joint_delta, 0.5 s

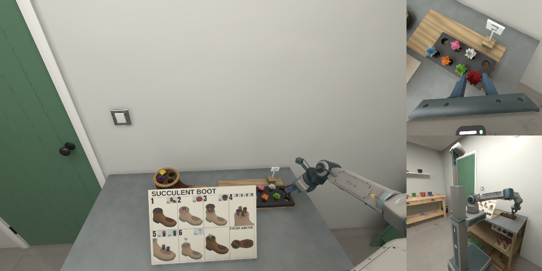R joints 76 75 67 86 128 -47 -44, 597 -309 116, 37 27 -89, 59 -81 0, 37. Torso joints 592. Base. Camera 12 145 823, 83 -4 -55, -5 -100 0

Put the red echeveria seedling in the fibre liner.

R474393533596534515599494 B500500500
